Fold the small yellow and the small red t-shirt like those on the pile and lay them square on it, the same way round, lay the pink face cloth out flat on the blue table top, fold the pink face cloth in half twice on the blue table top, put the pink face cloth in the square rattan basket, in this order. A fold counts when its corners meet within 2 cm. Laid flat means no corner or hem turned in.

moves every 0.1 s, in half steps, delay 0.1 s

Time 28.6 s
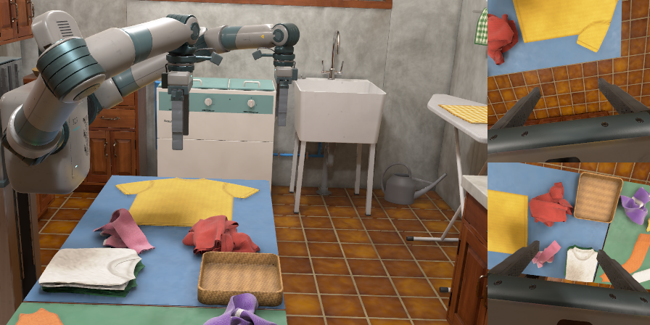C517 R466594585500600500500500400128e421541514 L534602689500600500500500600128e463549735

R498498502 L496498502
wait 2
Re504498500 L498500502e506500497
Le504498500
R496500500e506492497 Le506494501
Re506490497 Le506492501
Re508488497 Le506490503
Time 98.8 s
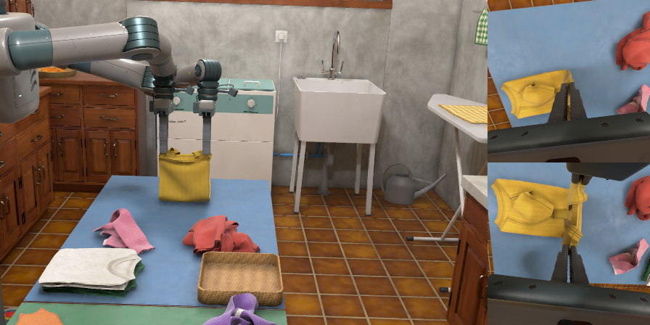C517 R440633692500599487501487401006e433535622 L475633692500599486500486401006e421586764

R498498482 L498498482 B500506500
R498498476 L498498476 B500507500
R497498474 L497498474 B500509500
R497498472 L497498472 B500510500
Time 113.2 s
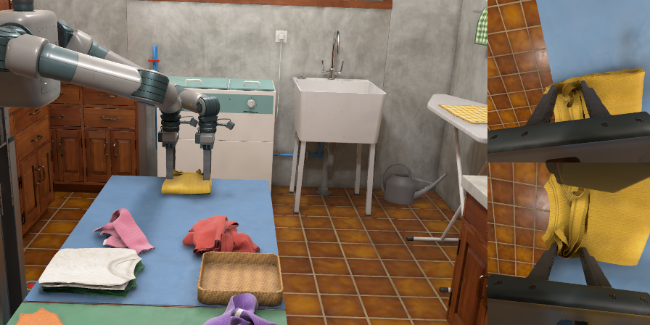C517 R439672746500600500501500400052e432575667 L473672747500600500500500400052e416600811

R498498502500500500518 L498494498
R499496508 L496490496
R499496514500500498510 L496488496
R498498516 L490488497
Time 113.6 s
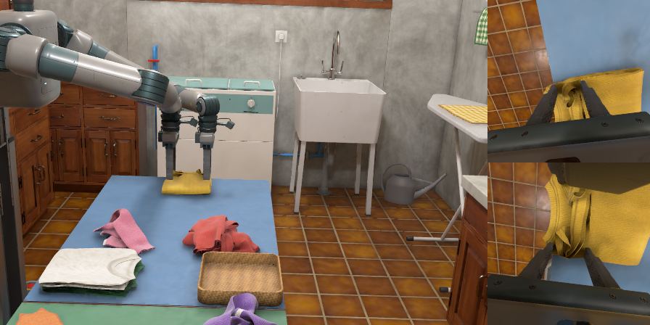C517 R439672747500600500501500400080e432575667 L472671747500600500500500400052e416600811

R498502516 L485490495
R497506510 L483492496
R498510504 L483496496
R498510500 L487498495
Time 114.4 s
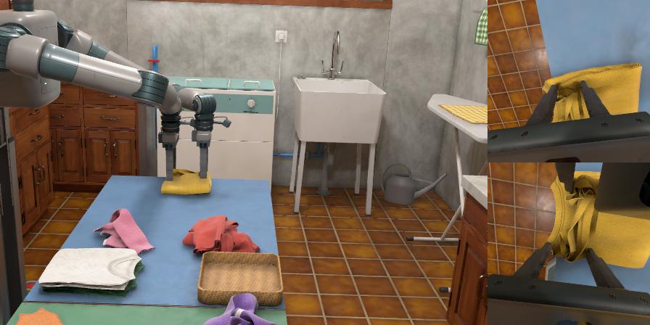C517 R439673749500600499501499400080e431576671 L469670746500600500500500400052e415600812

L498498516
L498500522
L499500528
L499500530
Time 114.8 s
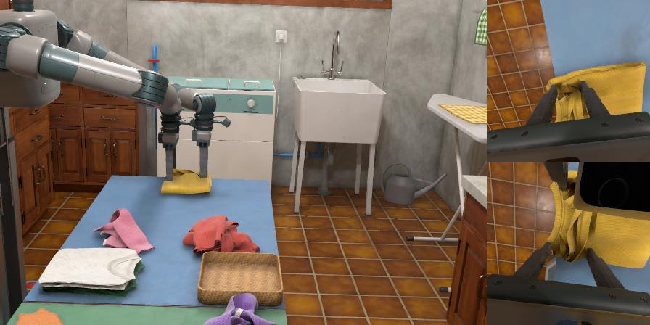C517 R439674749500600499501499400080e431576671 L469670749500600500500500400052e415600814

L497498530
L497500530
L497500532
L499500530
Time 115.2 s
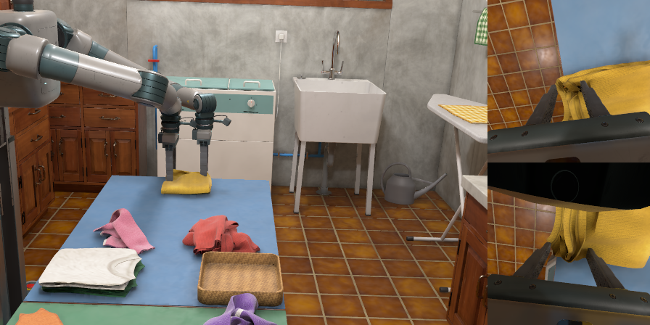C517 R439674749500600499501499400080e431576671 L469670754500600500500500400052e413600818

L499500530
L499500530
L497500530
L497500528
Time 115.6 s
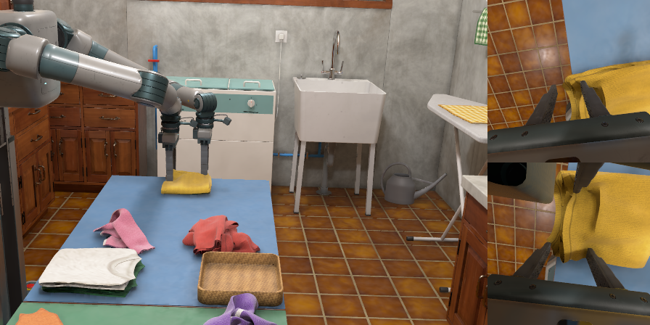C517 R439674750500600499501499400080e431576671 L469671759500600500500500400052e412599821

L498500524
L498498518
L499498510
hold
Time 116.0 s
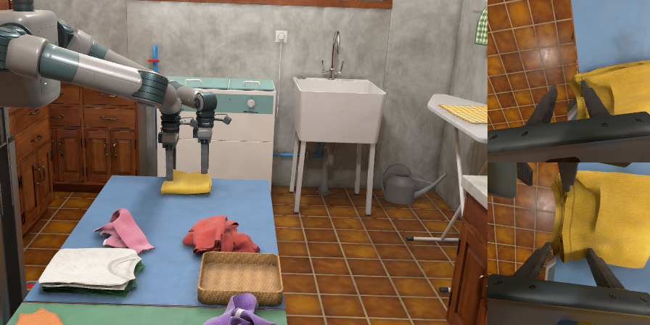C517 R439674750500600499501499400080e431576671 L469671763500600500500500400052e410599824

hold
L498498500
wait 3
L500492498
L500486496
L501474492
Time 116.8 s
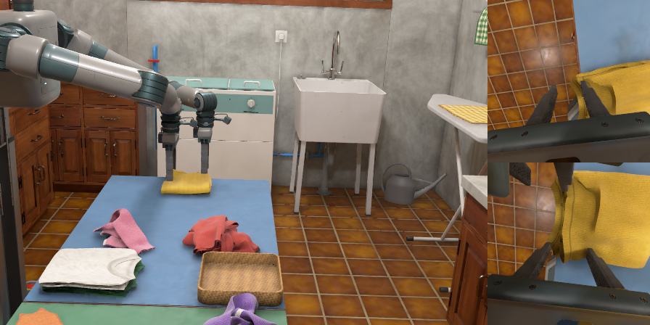C517 R439674750500600499501499400080e431576671 L469671763500600500500500400052e410599825

L502468484
L505472465
L505482447
L505490433
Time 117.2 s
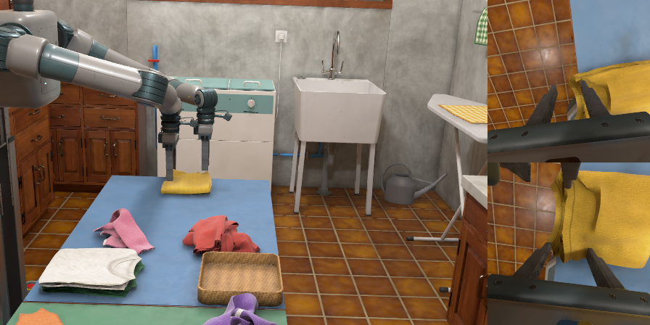C517 R439674750500600499501499400080e431576671 L470667761500600500500500400052e411597824

L505496431
L506506435
L505516445
L502528464
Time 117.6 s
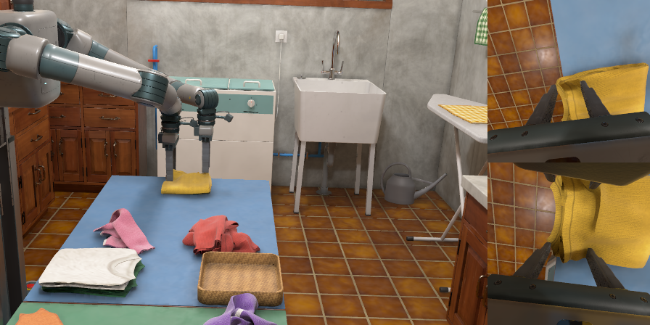C517 R439674749500600499501499400080e431576671 L471667751500600500500500400052e415598816

L500534480
L499530492
L498522496
R498500502 L498512498
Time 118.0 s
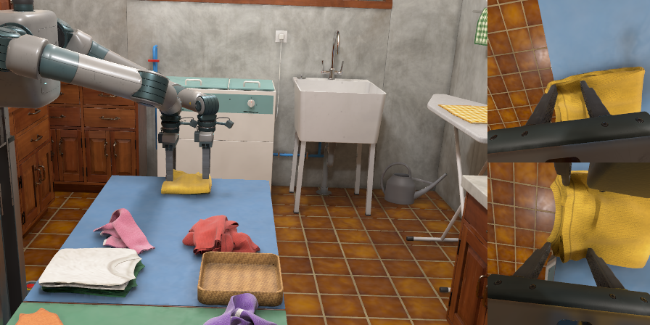C517 R439674749500600499501499400080e431576671 L472671747500600500500500400052e416600811

R498500504 L498506502
R499498508 L499502506
R499498514 L499502510
R498498520 L497502512
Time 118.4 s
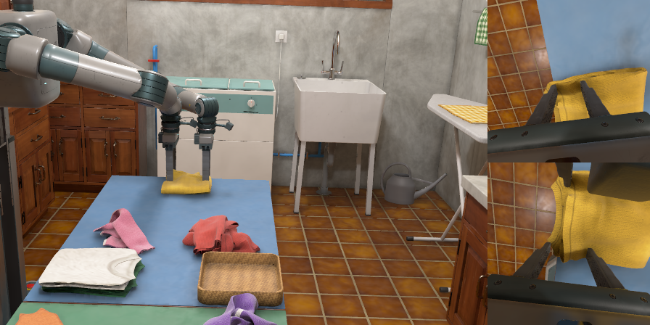C517 R439674750500600499501499400080e431576671 L472673747500600500500500400052e415601811

R498498522 L498502516
R498498524 L498500518
R498498524 L498500518
R498498522 L498500516
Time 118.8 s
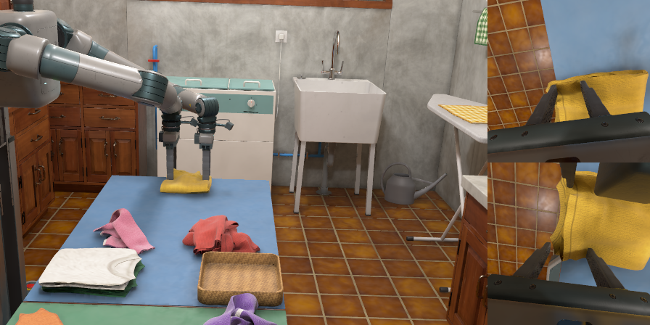C517 R439673753500600499500499400080e431576674 L472673749500600500500500400052e415600813

R498500518 L497500514
R499500512 L497500510
R497498508 L497498506500500500504
R498492504 L496494504
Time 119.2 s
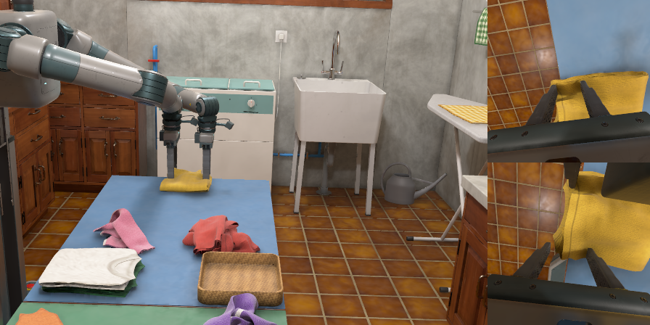C517 R439673757500600499500499400080e430577678 L472673752500600500500500400052e414600815

R498484500 L498486502500500500512
R498468498 L498470500e504498498
R498454498 L498456500502500500509e508490499
R498446498 L498448500
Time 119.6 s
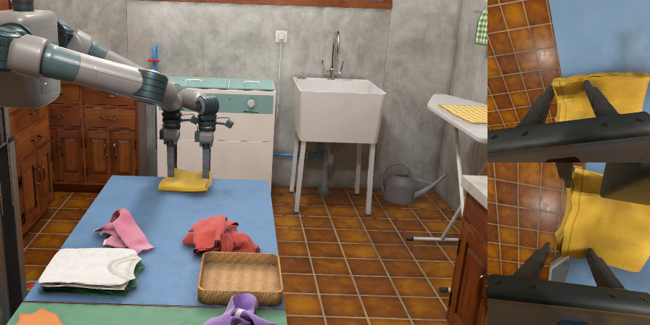C517 R439672757500600500501500400080e430576678 L472671753500600499500499400068e414600816

R498448498 L498448500500500500503
R498458498 L498458500
R500470498 L498468500
R498482498 L498482500
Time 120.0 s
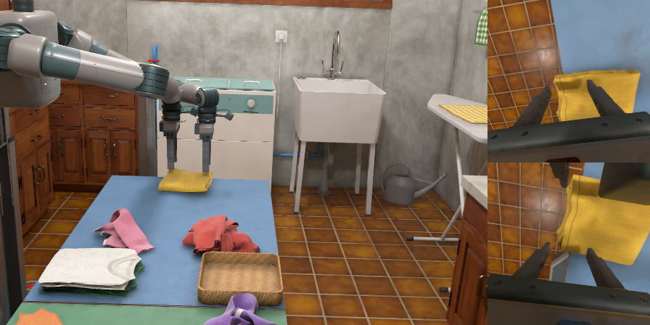C517 R439664757501600500501500400080e432571677 L471664753500600499500499400080e415597817

hold
R498494498
hold
hold
